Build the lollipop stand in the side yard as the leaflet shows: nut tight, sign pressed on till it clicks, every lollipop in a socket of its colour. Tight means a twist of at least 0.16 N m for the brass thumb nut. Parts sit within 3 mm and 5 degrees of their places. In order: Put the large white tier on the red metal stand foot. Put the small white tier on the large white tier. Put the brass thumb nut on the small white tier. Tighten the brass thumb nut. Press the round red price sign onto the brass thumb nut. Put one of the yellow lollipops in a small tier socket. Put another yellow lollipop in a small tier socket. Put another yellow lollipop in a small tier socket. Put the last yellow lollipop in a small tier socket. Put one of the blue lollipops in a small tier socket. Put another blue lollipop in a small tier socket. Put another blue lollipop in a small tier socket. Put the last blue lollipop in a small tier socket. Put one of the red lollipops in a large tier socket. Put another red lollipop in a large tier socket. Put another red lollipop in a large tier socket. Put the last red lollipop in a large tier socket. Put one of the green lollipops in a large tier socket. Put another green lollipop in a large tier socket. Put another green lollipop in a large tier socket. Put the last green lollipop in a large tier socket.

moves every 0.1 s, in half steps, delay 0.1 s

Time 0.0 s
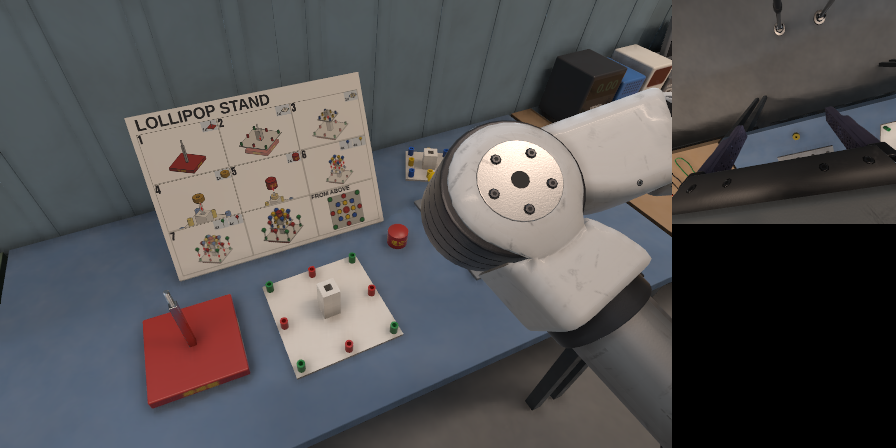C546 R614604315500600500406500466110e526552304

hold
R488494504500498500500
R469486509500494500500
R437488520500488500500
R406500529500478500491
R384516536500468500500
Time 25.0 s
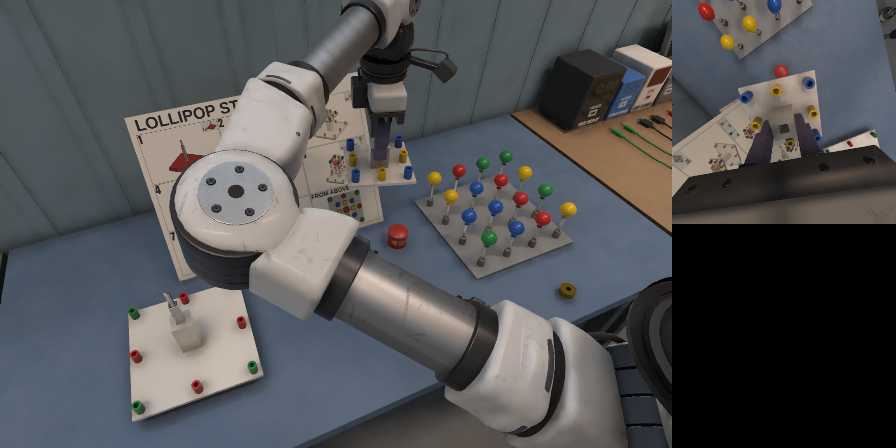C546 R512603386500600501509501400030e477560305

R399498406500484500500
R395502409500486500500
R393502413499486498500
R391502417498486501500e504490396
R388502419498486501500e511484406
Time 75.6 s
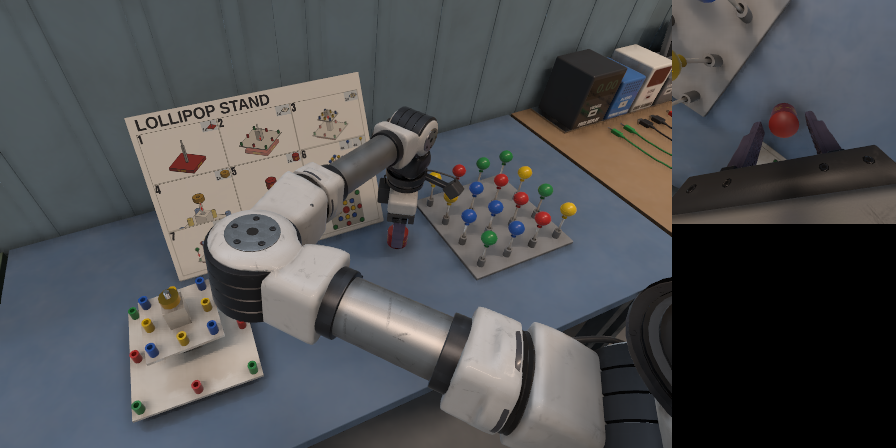C546 R527654389501600500481501402058e477584316

R500512500
hold
R498500501500500500476
hold
R500500500
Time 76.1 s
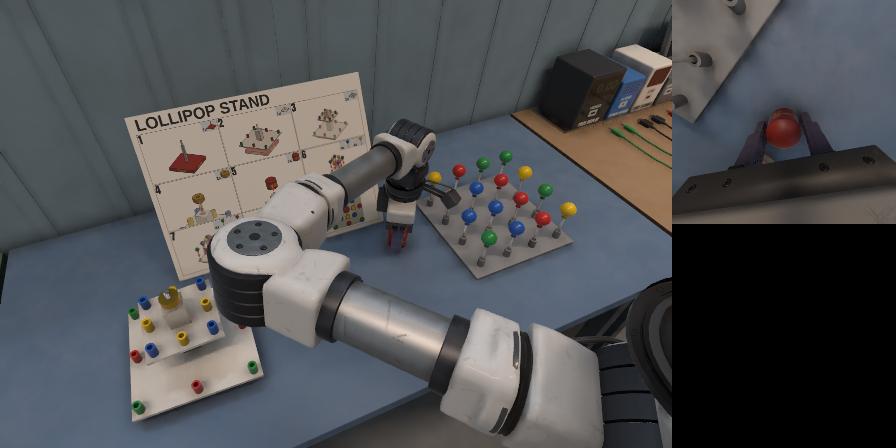C546 R527658390501600501481501402040e477586316

hold
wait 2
R486486491e492502486
R470470480
R442454464
R420448451
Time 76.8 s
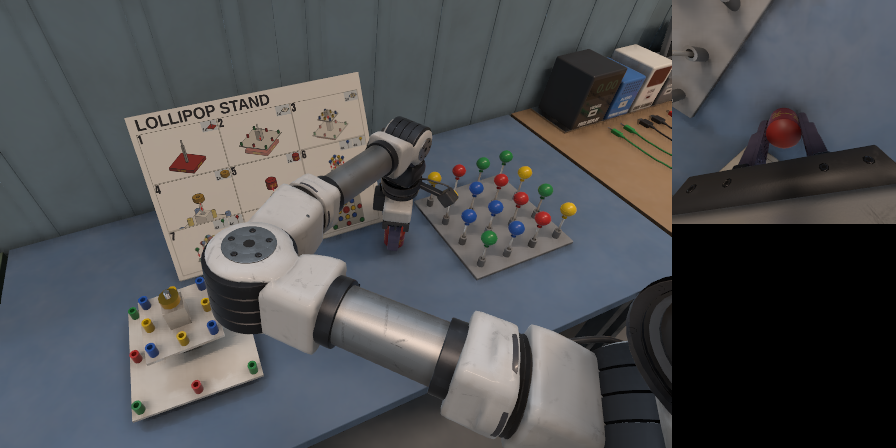C546 R524656388501600501481501402039e476586313

R404444440
R402442437
R400442435500498500500
R399444436
R399446436
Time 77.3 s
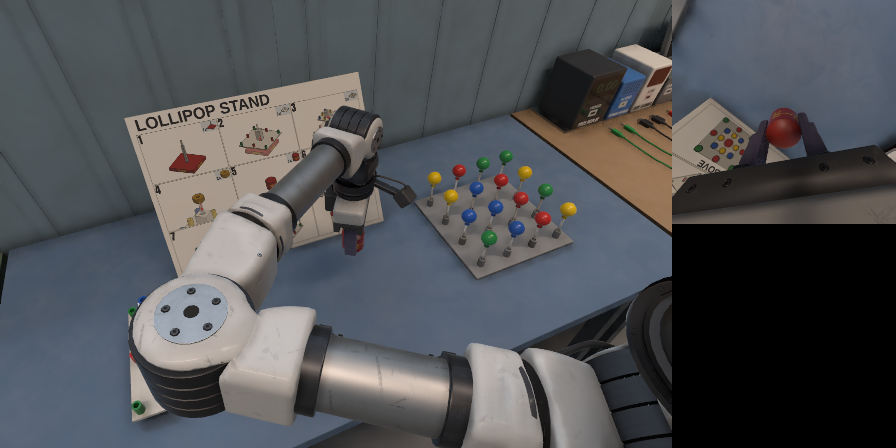C546 R502641373501600502482502402039e469577289

R399444436497498500500
R399444436e504484419
R398446435
R396448436
R396448436
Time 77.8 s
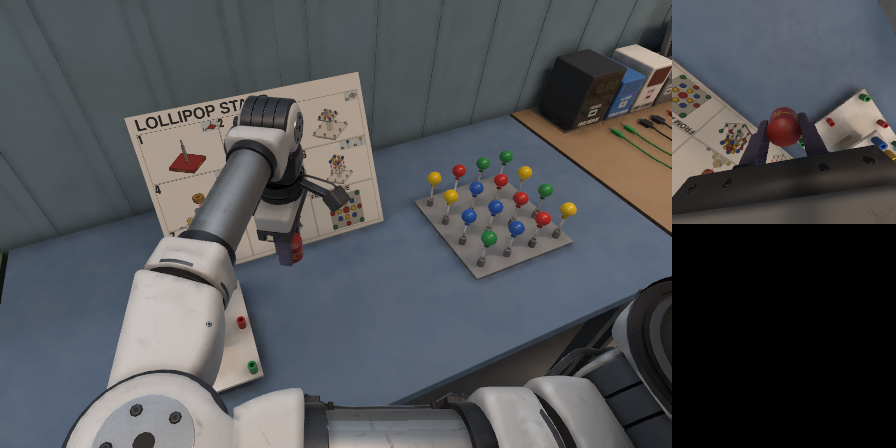C546 R476627356501600501483501401039e470572266

R398450435
R396454433501498502500
R398460435
R403470438
R426492453498500501500
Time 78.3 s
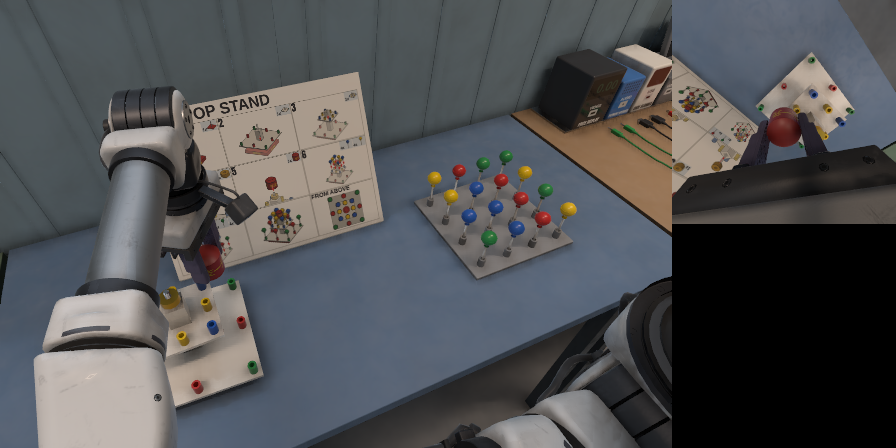C546 R453616340501600502483502401039e473569253

R453508471
R478512487
R492506496
hold
hold
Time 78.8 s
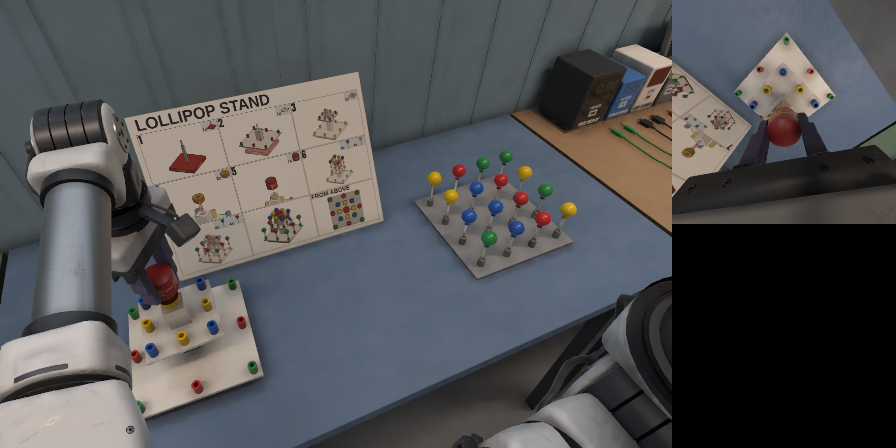C546 R439615332501600501483502401039e474569250

R500504500
R500508500
R500512500
R501512502
R500514500
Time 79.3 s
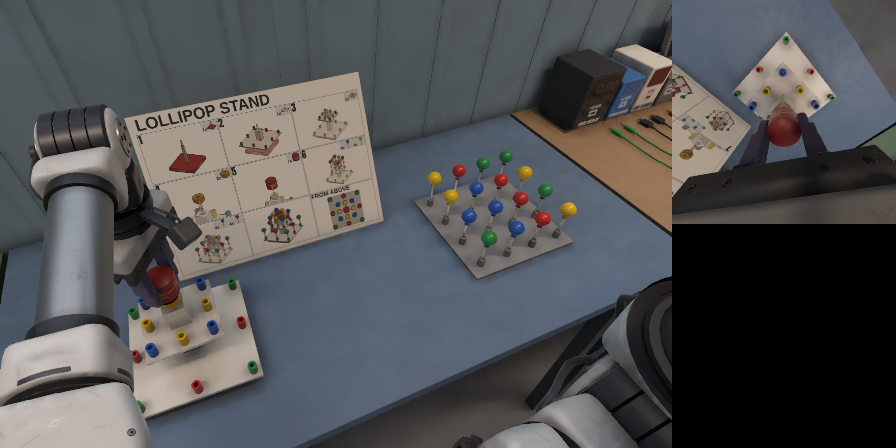C546 R439617331501600501483501401039e474570250

R500514500
R500514500
R500512500
hold
R500512500
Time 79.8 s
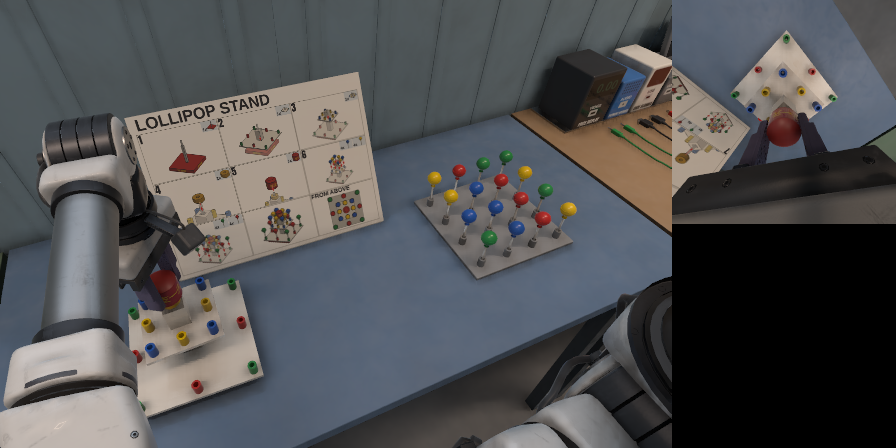C546 R439619332500600501483501401039e473571250

hold
hold
R500506500
R500500500
R500498500
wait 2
R500498500500500500515
R500498500500500500513
hold
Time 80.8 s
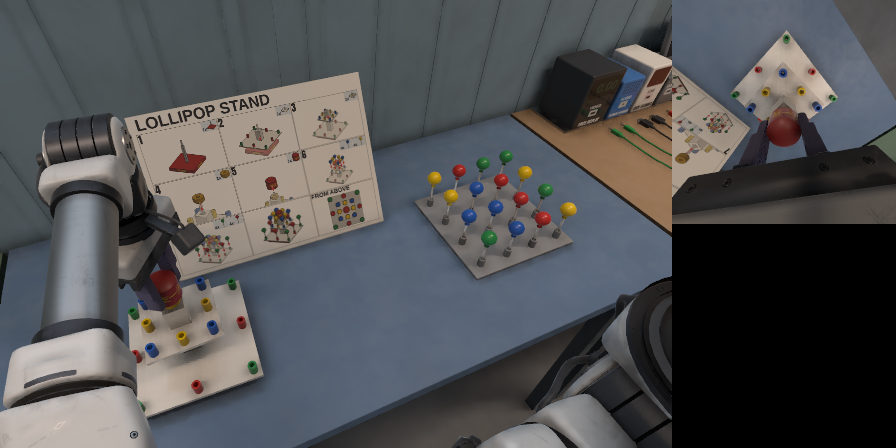C546 R439619332500600501484501401039e474571250

hold
hold
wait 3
R500474500
R504450502
R520444513
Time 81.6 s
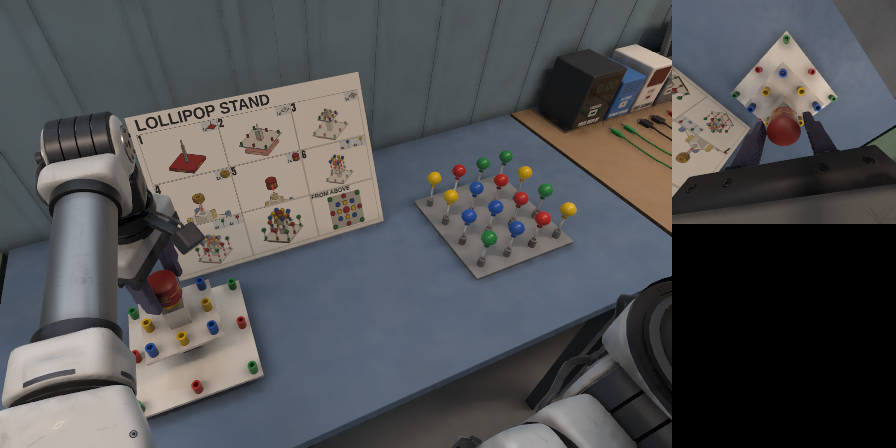C546 R439617332500600501484501401052e474570250

R544460524500502500500
R575480546500504500500
R599496558500506500500
R614508567499508498500
R616516567500510497497
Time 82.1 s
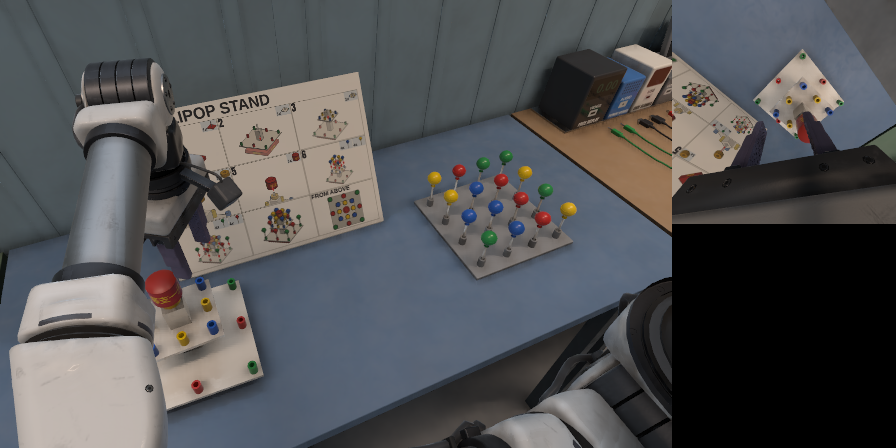C546 R450608338500600501482501402052e474565254

R618520569502510499500
R616522567502512499500
R615524568500512500500
R615526568499514498496
R616528567502514499500
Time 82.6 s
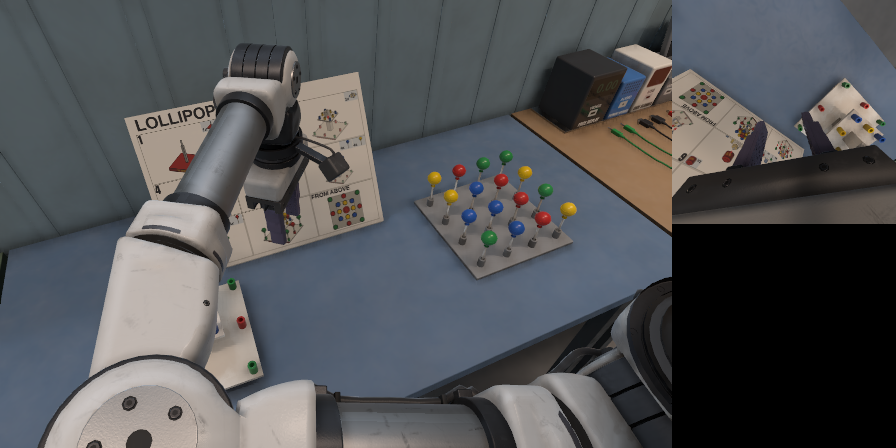C546 R482613358500600501472501404049e471564269

R615528566502514499500
R615528566500512500500
R614528567500512500500
R614528567502512499500
R614530567502512499500
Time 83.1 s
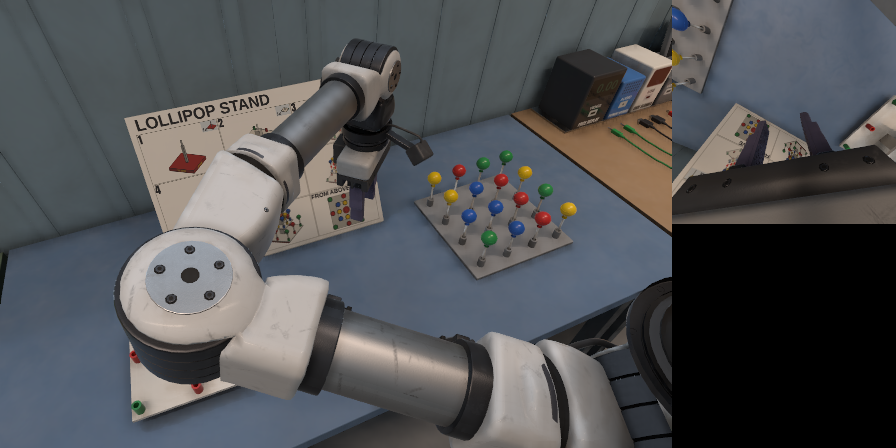C546 R511621375500600500461500408045e472565294

R615530566502512499500
R615530566500510500500
R612530565500508500500
R606530563502508499500
R586528550502506499500
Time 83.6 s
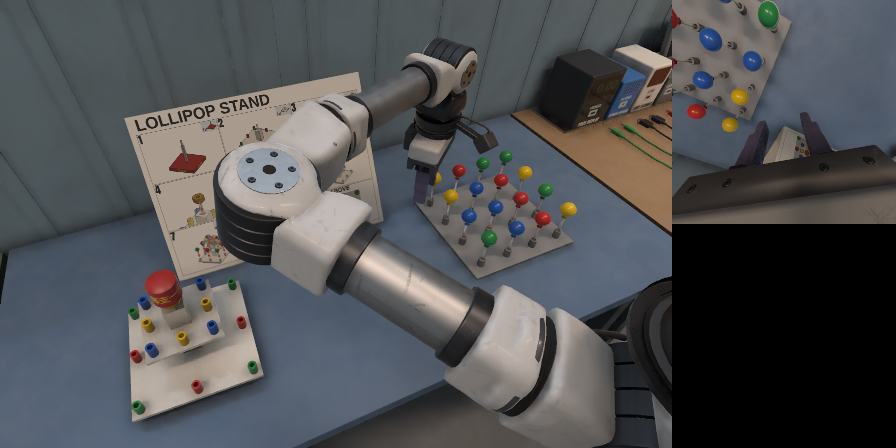C546 R539628392500600500453500412045e483567323

R559522535
R529514518
hold
R500500500
hold
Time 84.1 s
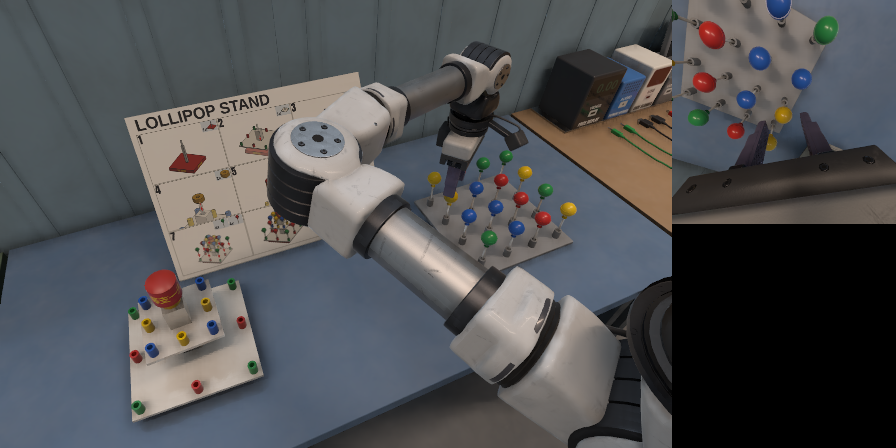C546 R552633401501600500451500413045e491570335

hold
hold
R500518500500500500497
R500536500500500500495
R500544500
R497538500498502501500
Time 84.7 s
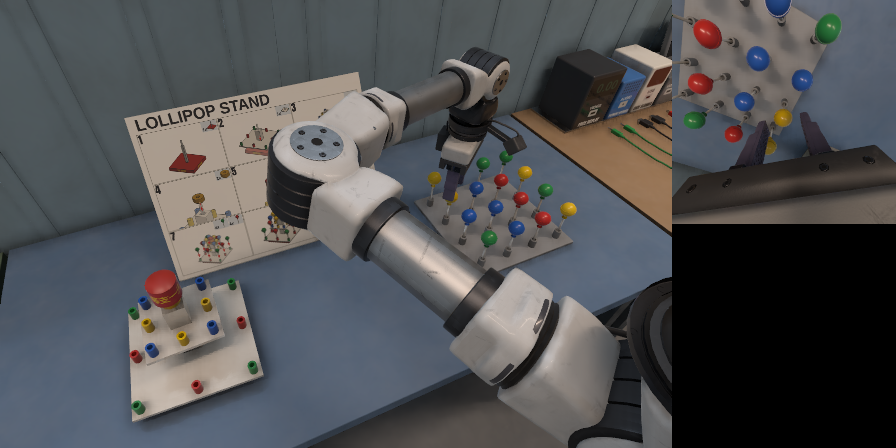C546 R552636400501600500451501413040e491571335

R499524498
R500510500500500500500
hold
R500498500500500500483
hold
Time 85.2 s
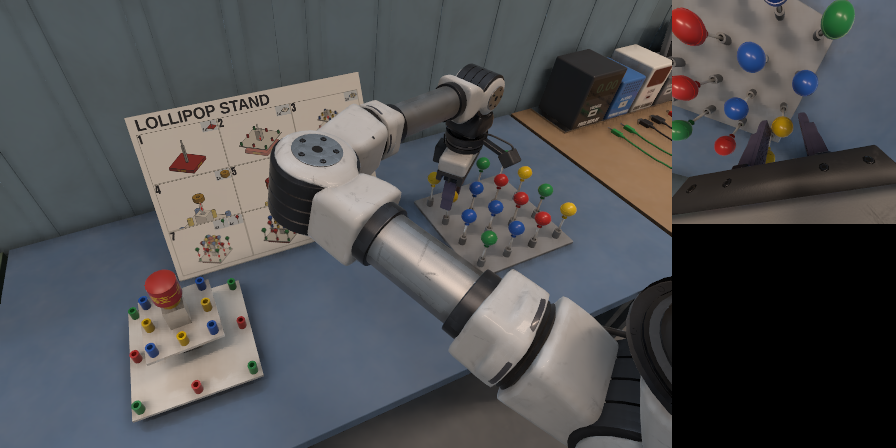C546 R552642400501600500450500413040e491574336

hold
hold
hold
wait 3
R500480500
R496460498
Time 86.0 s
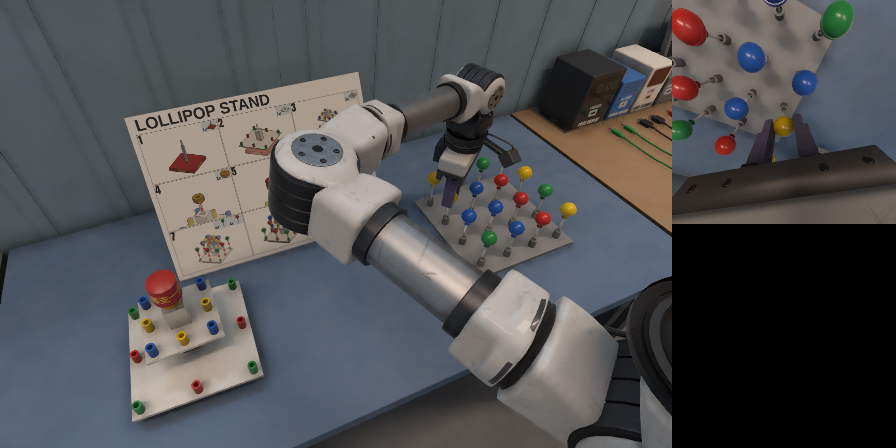C546 R552642400501600500450500413026e491574336

R478456484
R452466466
R422470447500502500500
R402468434500504500500
R391466427500504500500
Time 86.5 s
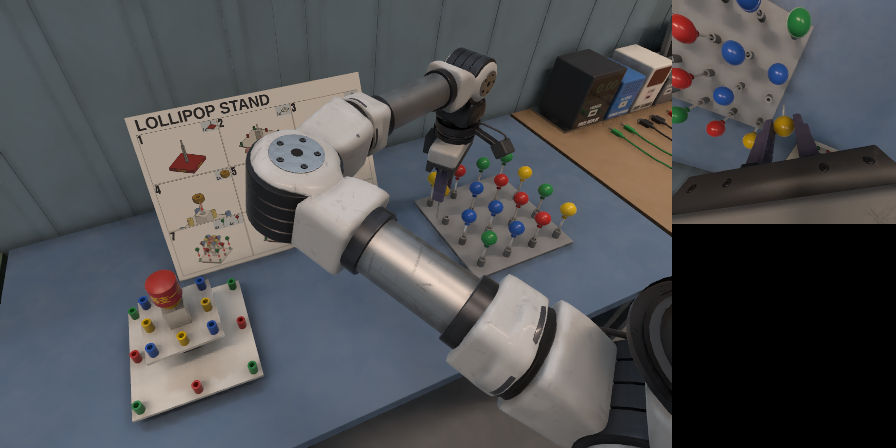C546 R546633396501600500450500413026e485569327

R389466424500506500500
R389468424500506500500
R389470424499506498500
R389470424497506500500
R389470424498508501500
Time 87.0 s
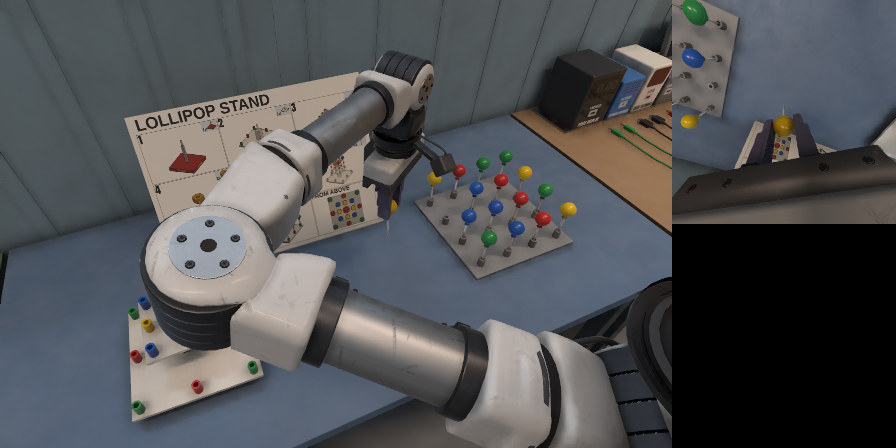C546 R516624375501600502445502416026e472566296

R390470425500508500500
R389470424500508500500
R389472424500508500500
R389472424500508500500
R389474424500506500500
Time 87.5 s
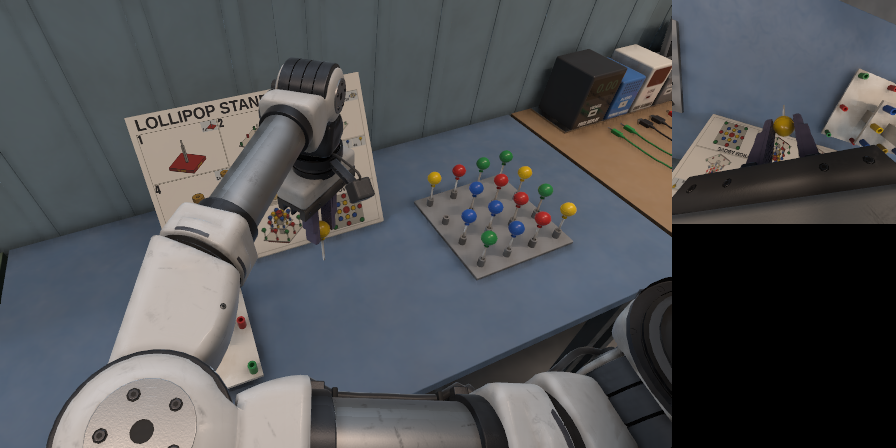C546 R491617357501600502440502420026e471567267

R387476425500506500500
R388478422498506501500
R388482422498506501500
R389488424501504502500
R394496427501504502500
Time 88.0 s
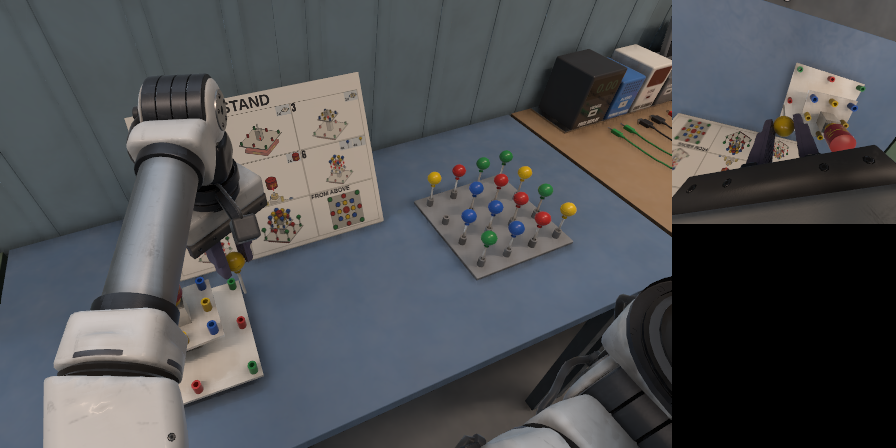C546 R461611335502600502435503424026e475570247

R419510443
R447522463498502501500
R472518483
hold
R500500500
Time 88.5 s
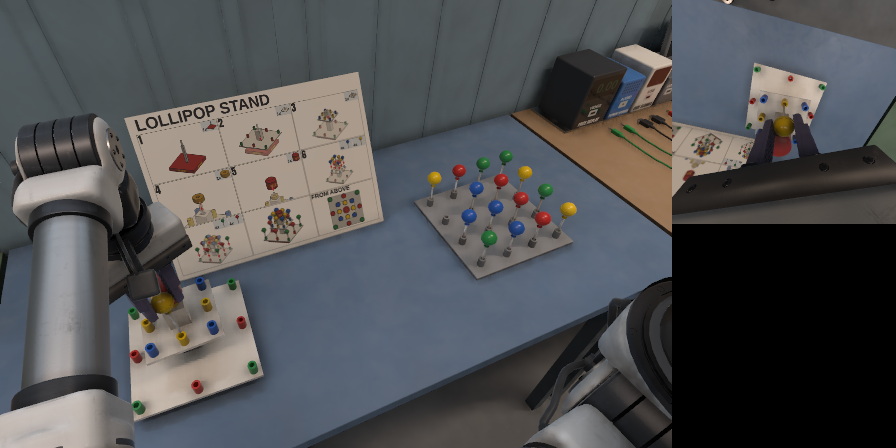C546 R443613322502600503433503426026e477573241

hold
R500502500
R500506500
R500512500501500502500
R500520500
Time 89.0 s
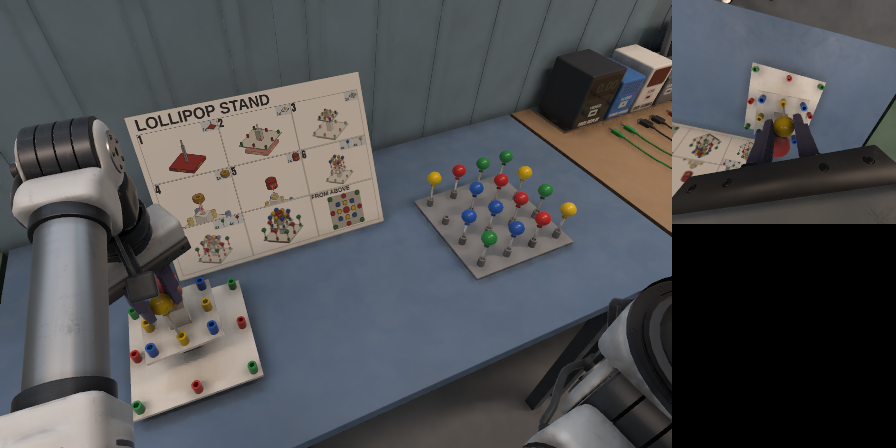C546 R443613322501600503433503426026e477573240

R500526500
R500524500
R500520500
hold
hold
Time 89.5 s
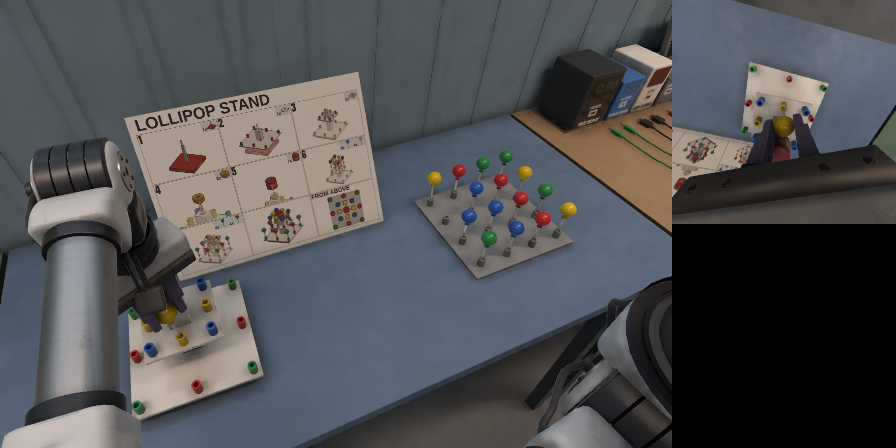C546 R443619322501600503433503426026e477576239

R500500500
hold
R500500500500500500515
R500500500500500500509
hold
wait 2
